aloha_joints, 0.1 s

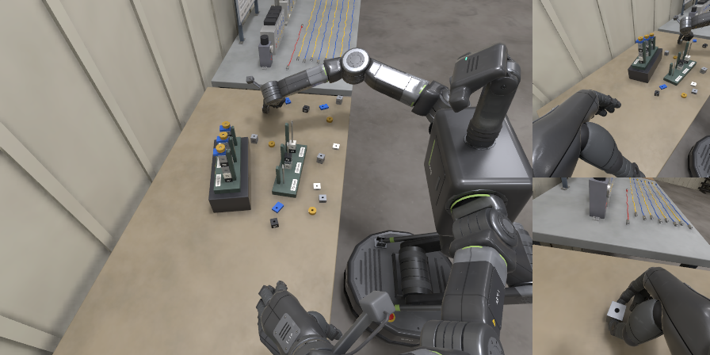R joints 112 29 -124 54 -107 85 -36, 687 -420 27, 39 -14 -91, -33 -94 0, 11, tips 15 27 125, 15 62 126, 7 43 74, -10 41 65, -21 39 59. L joints 132 63 -75 45 115 -116 -17, 436 484 334, -22 -37 -90, -87 50 0, 96, tips 15 12 123, 21 -106 124, 4 -106 125, -13 -107 122, -28 -104 102. Torso joints 191. Base. Camera 432 637 871, 17 -61 -77, -98 -18 -8
[2.310, 1.094, -1.310, 0.789, 2.011, -2.019, -0.299, 1.00, 0.015, 0.012, 0.123, 0.021, -0.106, 0.124, 0.004, -0.106, 0.125, -0.013, -0.107, 0.122, -0.028, -0.104, 0.102, 1.947, 0.498, -2.169, 0.934, -1.860, 1.482, -0.634, 0.11, 0.015, 0.027, 0.125, 0.015, 0.062, 0.126, 0.007, 0.043, 0.074, -0.010, 0.041, 0.065, -0.021, 0.039, 0.059, 0.191, 0.000, 0.000, 0.000]

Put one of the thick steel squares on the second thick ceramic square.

[2.310, 1.096, -1.309, 0.791, 2.011, -2.019, -0.298, 1.00, 0.015, 0.012, 0.123, 0.021, -0.106, 0.124, 0.004, -0.106, 0.125, -0.013, -0.107, 0.122, -0.028, -0.104, 0.102, 2.008, 0.515, -2.164, 1.001, -1.863, 1.521, -0.634, 0.00, 0.017, 0.040, 0.120, 0.017, 0.048, 0.120, 0.007, 0.043, 0.071, -0.010, 0.041, 0.062, -0.020, 0.039, 0.057, 0.191, 0.000, 0.000, 0.000]
